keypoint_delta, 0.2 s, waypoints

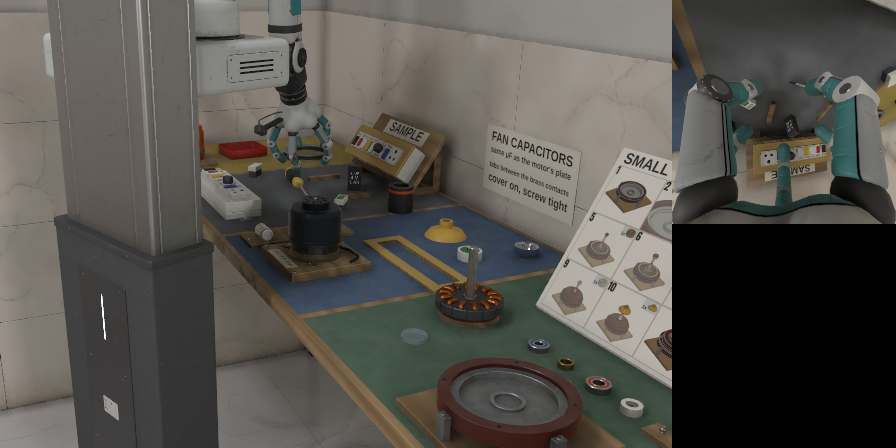R -62 415 1708, 15 91 37, 26 -40 88, 88, tips 0 -52 147, 49 -16 146, 30 42 146, -31 42 147, -49 -16 146. Base. Camera 544, 1 32 95, 100 -2 0

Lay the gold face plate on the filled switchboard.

R500500500494511479507491521t500482503i530491501m511515503r490514503l473491501
